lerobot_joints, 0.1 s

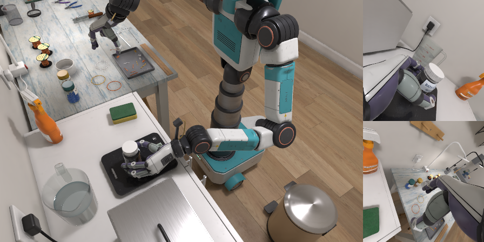R joints 133 27 -117 108 90 -95 125, 518 -128 244, 0 1 -100, 59 -81 -1, 79, tips 15 0 122, 23 94 122, 7 95 123, -9 31 78, -18 32 70. L joints 9 30 -7 111 24 -32 89, 600 210 67, 61 -75 -26, -77 -64 2, 71, tips 15 -4 122, 21 -91 122, 4 -90 123, -12 -91 120, -27 -87 105. Torso joints 347. Camera 704 688 782, -34 -55 -76, -86 52 0
{"right_j1.pos": 133.3, "right_j2.pos": 27.5, "right_j3.pos": -117.1, "right_j4.pos": 108.1, "right_j5.pos": 89.9, "right_j6.pos": -95.0, "right_j7.pos": 125.0, "right_grip.pos": 85, "right_thumb_x.pos": 14.7, "right_thumb_y.pos": 0.3, "right_thumb_z.pos": 121.9, "right_index_x.pos": 23.4, "right_index_y.pos": 94.3, "right_index_z.pos": 121.8, "right_middle_x.pos": 6.7, "right_middle_y.pos": 95.2, "right_middle_z.pos": 123.1, "right_ring_x.pos": -8.5, "right_ring_y.pos": 31.3, "right_ring_z.pos": 78.5, "right_little_x.pos": -17.9, "right_little_y.pos": 32.1, "right_little_z.pos": 70.3, "left_j1.pos": 9.3, "left_j2.pos": 29.8, "left_j3.pos": -6.7, "left_j4.pos": 111.1, "left_j5.pos": 24.3, "left_j6.pos": -31.7, "left_j7.pos": 89.1, "left_grip.pos": 76, "left_thumb_x.pos": 14.7, "left_thumb_y.pos": -4.2, "left_thumb_z.pos": 121.5, "left_index_x.pos": 20.8, "left_index_y.pos": -90.7, "left_index_z.pos": 122.4, "left_middle_x.pos": 3.7, "left_middle_y.pos": -90.1, "left_middle_z.pos": 122.7, "left_ring_x.pos": -12.2, "left_ring_y.pos": -90.6, "left_ring_z.pos": 119.9, "left_little_x.pos": -27.3, "left_little_y.pos": -87.4, "left_little_z.pos": 104.8, "t1.pos": 347.0}

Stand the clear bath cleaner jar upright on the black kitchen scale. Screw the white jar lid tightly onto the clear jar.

{"right_j1.pos": 133.3, "right_j2.pos": 27.5, "right_j3.pos": -117.1, "right_j4.pos": 108.1, "right_j5.pos": 89.9, "right_j6.pos": -95.0, "right_j7.pos": 125.1, "right_grip.pos": 86, "right_thumb_x.pos": 14.7, "right_thumb_y.pos": 0.2, "right_thumb_z.pos": 121.8, "right_index_x.pos": 23.4, "right_index_y.pos": 94.4, "right_index_z.pos": 121.7, "right_middle_x.pos": 6.7, "right_middle_y.pos": 95.4, "right_middle_z.pos": 123.1, "right_ring_x.pos": -8.5, "right_ring_y.pos": 31.1, "right_ring_z.pos": 77.7, "right_little_x.pos": -17.4, "right_little_y.pos": 32.7, "right_little_z.pos": 70.8, "left_j1.pos": 9.2, "left_j2.pos": 29.9, "left_j3.pos": -6.7, "left_j4.pos": 111.2, "left_j5.pos": 24.4, "left_j6.pos": -31.7, "left_j7.pos": 89.1, "left_grip.pos": 78, "left_thumb_x.pos": 14.7, "left_thumb_y.pos": -3.2, "left_thumb_z.pos": 121.5, "left_index_x.pos": 20.8, "left_index_y.pos": -91.7, "left_index_z.pos": 122.4, "left_middle_x.pos": 3.7, "left_middle_y.pos": -92.1, "left_middle_z.pos": 122.7, "left_ring_x.pos": -12.2, "left_ring_y.pos": -92.6, "left_ring_z.pos": 118.9, "left_little_x.pos": -28.3, "left_little_y.pos": -92.5, "left_little_z.pos": 102.8, "t1.pos": 347.0}
